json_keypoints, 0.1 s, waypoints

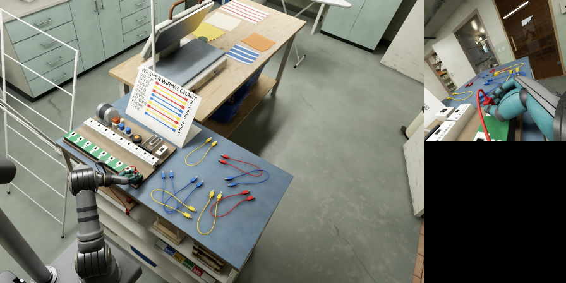R 474 204 966, 95 -5 -32, -3 -100 5, 10, tips 15 28 104, 17 51 105, 4 51 105. Base. Camera -129 -443 2156, 62 29 -73, 53 -84 12
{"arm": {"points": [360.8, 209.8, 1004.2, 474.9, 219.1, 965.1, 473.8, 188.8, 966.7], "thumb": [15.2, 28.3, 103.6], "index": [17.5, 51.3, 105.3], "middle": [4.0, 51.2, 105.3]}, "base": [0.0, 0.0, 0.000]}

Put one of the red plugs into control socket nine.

{"arm": {"points": [361.9, 208.8, 1007.9, 475.4, 213.3, 968.1, 474.8, 193.4, 969.0], "thumb": [17.7, 59.8, 86.8], "index": [16.6, 26.7, 93.1], "middle": [4.1, 37.0, 98.3]}, "base": [0.0, 0.1, 0.000]}
